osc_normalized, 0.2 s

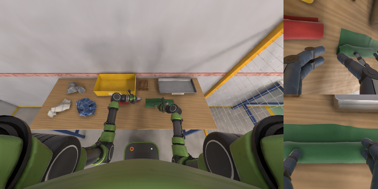R 513 -182 40, 64 0 -77, 9 -99 7, 118, tips 0 -68 145, 12 67 147, -12 67 146. L 516 39 96, 26 -41 -87, 9 -89 45, 24, tips 0 21 145, 12 -20 147, -12 -20 146. Base. Head 0 58. Camera 102 0 881, 53 0 -85, 0 -100 0

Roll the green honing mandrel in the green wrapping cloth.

[0.000, 0.000, 0.000, 0.000, 0.000, 0.000, -0.88, 0.000, 0.000, 0.000, 0.000, 0.000, 0.000, 0.000, 0.000, 0.000, 0.000, 0.000, 0.000, 0.000, 0.000, 0.000, 0.62, 0.000, 0.000, 0.000, 0.000, 0.000, 0.000, 0.000, 0.000, 0.000, 0.000, 0.000, 0.000, 0.000, 0.000]
